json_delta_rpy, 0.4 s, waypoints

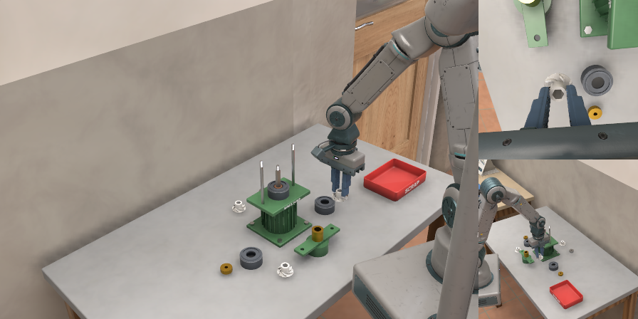R 409 119 897, 0 0 -100, 92 38 0, 21. Camera -646 733 1719, 82 -26 -51, -34 -94 -6

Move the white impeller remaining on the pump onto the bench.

{"arm": {"position": {"x": -8.0, "y": -22.6, "z": -73.1}, "rotation": {"roll": -0.1, "pitch": -0.1, "yaw": 0.0}, "grip": 0.00}}
